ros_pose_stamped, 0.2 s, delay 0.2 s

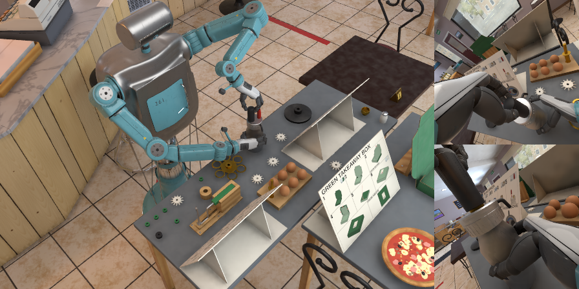R 400 258 86, -40 85 -35, 90 43 1, 72, tips 15 3 125, 20 89 125, 5 91 125. L 395 240 260, 0 1 -100, -83 -55 0, 25, tips 16 -26 124, 21 -67 126, 4 -65 125. Base. Camera 1312 -735 1486, -52 43 -73, 70 71 -7
right_pose: {position: {x: 0.4002, y: 0.2576, z: 0.0859}, orientation: {x: -0.438, y: -0.694, z: -0.308, w: 0.482}}
right_gripper: {position: 0.0715}
right_thumb: {thumb_x: 0.0151, thumb_y: 0.0034, thumb_z: 0.1246}
right_index: {index_x: 0.0203, index_y: 0.0890, index_z: 0.1251}
right_middle: {middle_x: 0.0046, middle_y: 0.0907, middle_z: 0.1253}
left_pose: {position: {x: 0.3945, y: 0.2404, z: 0.2601}, orientation: {x: -0.881, y: 0.473, z: 0.001, w: 0.002}}
left_gripper: {position: 0.0254}
left_thumb: {thumb_x: 0.0163, thumb_y: -0.0259, thumb_z: 0.1244}
left_index: {index_x: 0.0212, index_y: -0.0672, index_z: 0.1256}
left_middle: {middle_x: 0.0043, middle_y: -0.0654, middle_z: 0.1254}
base: {forward: 0.0000, left: 0.0000, turn_left: 0.000}

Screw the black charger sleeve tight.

right_pose: {position: {x: 0.4003, y: 0.2574, z: 0.0859}, orientation: {x: -0.438, y: -0.694, z: -0.308, w: 0.482}}
right_gripper: {position: 0.0566}
right_thumb: {thumb_x: 0.0177, thumb_y: 0.0373, thumb_z: 0.1214}
right_index: {index_x: 0.0202, index_y: 0.0664, index_z: 0.1236}
right_middle: {middle_x: 0.0053, middle_y: 0.0787, middle_z: 0.1243}
left_pose: {position: {x: 0.3946, y: 0.2401, z: 0.2602}, orientation: {x: -0.923, y: 0.384, z: 0.001, w: -0.002}}
left_gripper: {position: 0.0319}
left_thumb: {thumb_x: 0.0162, thumb_y: -0.0227, thumb_z: 0.1246}
left_index: {index_x: 0.0212, index_y: -0.0707, index_z: 0.1257}
left_middle: {middle_x: 0.0043, middle_y: -0.0688, middle_z: 0.1256}
